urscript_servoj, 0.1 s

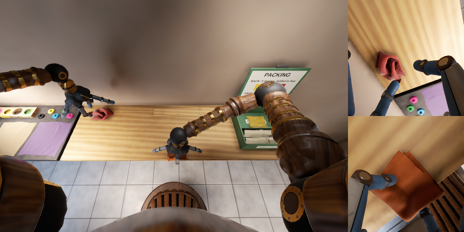R joints 25 74 -128 124 -131 72 113, 396 -19 24, 8 0 -100, -100 0 -8, 61, tips 0 -40 179, 146 0 157, 0 40 178, -146 0 158. L joints 74 97 -113 103 -89 65 -133, 601 524 197, 0 0 -100, -94 -34 0, 49, tips 0 35 179, 145 0 159, 0 -34 179, -144 0 160. Torso joints 460. Base. Head 0 56. Camera 108 3 872, 56 0 -83, 0 -100 0
servoj([0.4366, 1.2855, -2.2309, 2.1651, -2.2887, 1.2604, 1.9682]) # right
rq_move(176) # right
set_thumb([0.000, -0.040, 0.179]) # right
set_index([0.146, 0.000, 0.157]) # right
set_middle([0.000, 0.040, 0.178]) # right
set_ring([-0.146, 0.000, 0.158]) # right
servoj([1.2875, 1.6850, -1.9806, 1.7929, -1.5459, 1.1397, -2.3176]) # left
rq_move(191) # left
set_thumb([0.000, 0.035, 0.179]) # left
set_index([0.145, 0.000, 0.159]) # left
set_middle([0.000, -0.034, 0.179]) # left
set_ring([-0.144, 0.000, 0.160]) # left
set_torso([0.460])
set_base([0.000, 0.000, 0.0000])
set_head([-0.0011, 0.9781])

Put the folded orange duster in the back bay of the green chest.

servoj([0.4359, 1.2836, -2.2335, 2.1693, -2.2964, 1.2650, 1.9749]) # right
rq_move(186) # right
set_thumb([0.000, -0.038, 0.178]) # right
set_index([0.145, 0.000, 0.158]) # right
set_middle([0.000, 0.037, 0.177]) # right
set_ring([-0.145, 0.000, 0.159]) # right
rq_move(190) # left
set_thumb([0.000, 0.034, 0.179]) # left
set_index([0.146, 0.000, 0.158]) # left
set_ring([-0.146, 0.000, 0.157]) # left
set_base([0.000, 0.000, 0.0001])
